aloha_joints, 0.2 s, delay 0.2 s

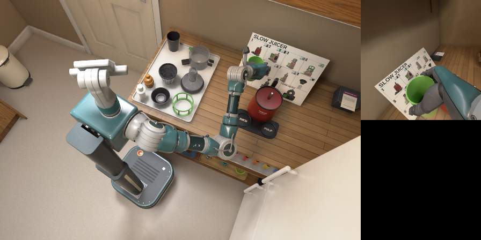R joints 41 48 -20 101 23 -76 100, 676 -342 1112, 67 32 -67, 43 -90 0, 87, tips 14 -2 125, 21 100 126, 4 99 127, -13 97 122, -27 98 106. Torso joints 738. Base. Camera -142 -438 2151, 32 21 -92, 55 -84 0
[0.724, 0.841, -0.351, 1.760, 0.405, -1.331, 1.751, 0.90, 0.014, -0.002, 0.125, 0.021, 0.100, 0.126, 0.004, 0.099, 0.127, -0.013, 0.097, 0.122, -0.027, 0.098, 0.106, 0.738, 0.000, 0.000, 0.000]

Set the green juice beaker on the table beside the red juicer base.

[0.724, 0.841, -0.350, 1.761, 0.405, -1.331, 1.751, 0.87, 0.015, 0.002, 0.125, 0.022, 0.102, 0.126, 0.004, 0.099, 0.127, -0.013, 0.097, 0.122, -0.028, 0.099, 0.105, 0.738, 0.006, -0.013, 0.042]
